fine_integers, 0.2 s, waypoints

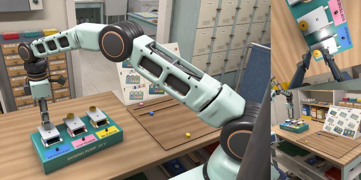R 582 376 117, -1 1 -100, -100 1 1, 39. Base. Camera -201 415 635, 78 -42 -46, -46 -89 3
58203,37637,11689,22117,-22288,-149,3904,0,0,0

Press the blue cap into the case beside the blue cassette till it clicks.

58114,37636,11763,22237,-22201,-118,3908,-4,-40,1
